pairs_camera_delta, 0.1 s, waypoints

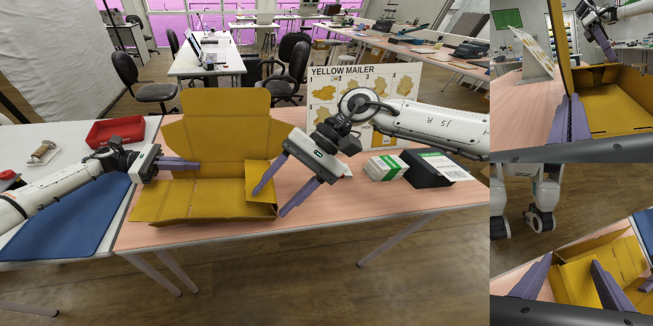R 60 88 417, -58 74 33, -78 -62 2, 70. L -147 5 535, 100 4 8, 3 68 -74, 2. Base. Head 0 44. Camera 1240, 0 -72 -70

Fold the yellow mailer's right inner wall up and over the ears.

R: position x=+14 y=+1 z=-3 rotation rx=-4.1 ry=-4.5 rz=+5.8 grip=+32 | L: position x=+4 y=+4 z=+1 rotation rx=+0.3 ry=-0.3 rz=-0.4 grip=-2 | base forward=+0 left=+0 turn_left=-0.1 | head pan=+0.5 tilt=+0.0
